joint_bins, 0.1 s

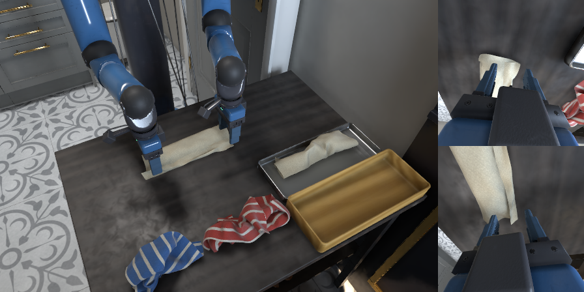R joints -4 12 96 0 -107 -86, 503 -187 51, 0 0 -100, 100 0 0, 56. L joints -21 16 90 0 -106 111, 502 55 51, 0 0 -100, 100 0 0, 56. Torso joints 650. Base. Camera 1104 -284 790, -58 30 -76, 46 89 -1

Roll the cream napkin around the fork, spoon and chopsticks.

128 124 134 128 126 128 186 128 124 133 128 126 128 187 128 128 128 128
